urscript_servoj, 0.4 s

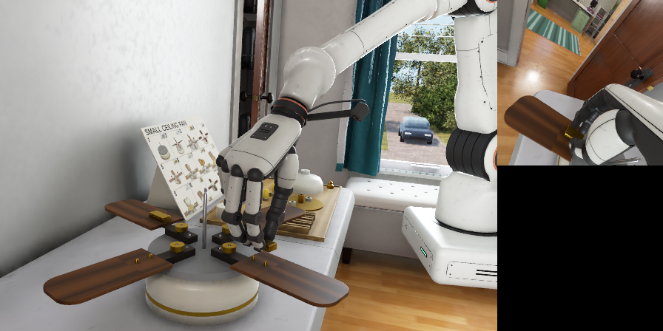R joints -32 12 109 20 32 -52, 533 372 162, 0 -2 -100, 59 81 -1, 17, tips 22 48 176, 34 87 178, 9 87 178, -14 59 83, -31 58 75. Torso joints 417. Base. Camera 497 1046 432, 9 -97 -23, -99 -10 5
servoj([-0.5537, 0.2103, 1.9060, 0.3572, 0.5525, -0.9152])
rq_move(223)
set_thumb([0.022, 0.048, 0.176])
set_index([0.034, 0.087, 0.178])
set_middle([0.009, 0.087, 0.178])
set_ring([-0.014, 0.059, 0.083])
set_little([-0.031, 0.058, 0.075])
set_torso([0.417])
set_base([0.000, 0.000, 0.0000])

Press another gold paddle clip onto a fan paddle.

servoj([-0.5425, 0.2361, 1.9170, 0.4625, 0.5220, -1.0219])
rq_move(250)
set_thumb([0.022, 0.051, 0.175])
set_index([0.034, 0.085, 0.178])
set_middle([0.009, 0.085, 0.177])
set_little([-0.030, 0.058, 0.075])
set_base([0.000, 0.000, -0.0001])
